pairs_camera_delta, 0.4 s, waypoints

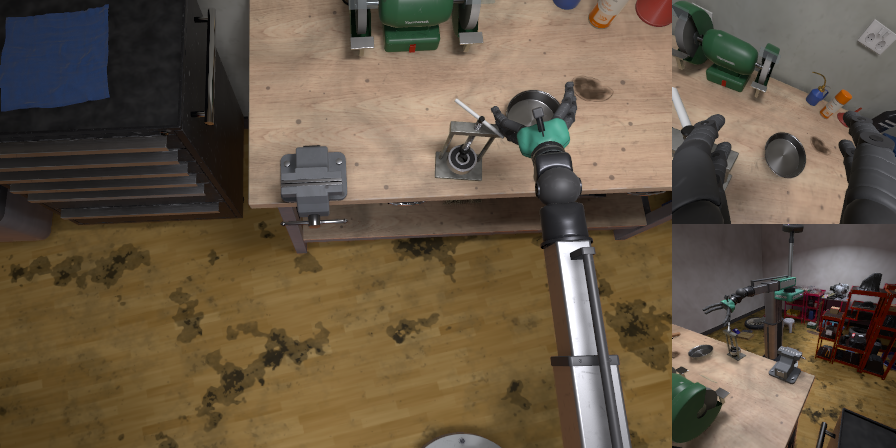R 414 -247 1078, 8 -74 66, 89 -25 -38, 126, tips 18 -74 146, 18 74 146, -18 74 146, -18 -74 147. Camera 1255, -1 -26 -97

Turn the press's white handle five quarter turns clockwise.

position x=-33 y=+37 z=-9 rotation rx=-0.1 ry=+0.0 rz=+0.0 thumb thumb_x=+0 thumb_y=+0 thumb_z=+0 index index_x=+0 index_y=+0 index_z=+0 middle middle_x=+0 middle_y=-1 middle_z=+0 ring ring_x=+0 ring_y=+0 ring_z=+0
